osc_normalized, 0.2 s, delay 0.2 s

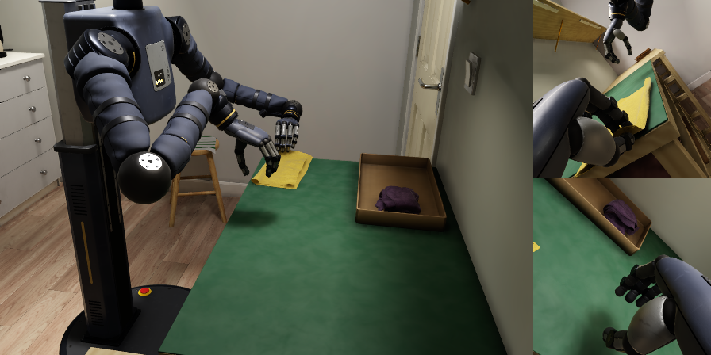R 401 -123 913, 10 -1 -100, 99 9 10, 41, tips 15 19 124, 21 75 126, 3 75 125, -13 75 122, -28 77 109. L 396 295 819, 0 -66 -75, 0 75 -66, 0, tips 15 -40 123, 21 -55 125, 4 -56 125, -13 -50 121, -28 -52 109. Base. Camera 605 -1211 1360, -15 91 -39, 99 17 1

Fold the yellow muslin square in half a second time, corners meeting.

[0.043, 0.217, -0.023, -0.008, 0.036, 0.132, 0.29, 0.000, -0.003, 0.000, 0.000, 0.000, 0.000, -0.001, -0.011, 0.000, 0.000, -0.014, 0.000, 0.000, -0.010, 0.000, 0.007, -0.022, 0.007, 0.000, 0.000, 0.000, 0.77, 0.000, 0.075, 0.013, 0.000, -0.064, 0.007, 0.000, -0.045, 0.002, 0.000, -0.059, 0.000, 0.013, -0.034, 0.000, 0.000, 0.000, 0.000]
